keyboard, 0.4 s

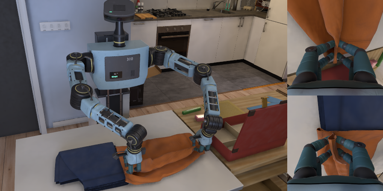R -21 833 862, -8 98 19, -34 -20 92, 1, tips 19 -11 128, 19 6 127, -19 9 128, -19 -8 128. L 322 860 1057, -13 94 33, -34 -35 87, 0, tips 18 11 128, 19 -5 127, -19 -7 128, -19 9 129. Base. Camera 1677, 2 47 88, 100 -4 0

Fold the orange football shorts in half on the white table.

R> f1 x1
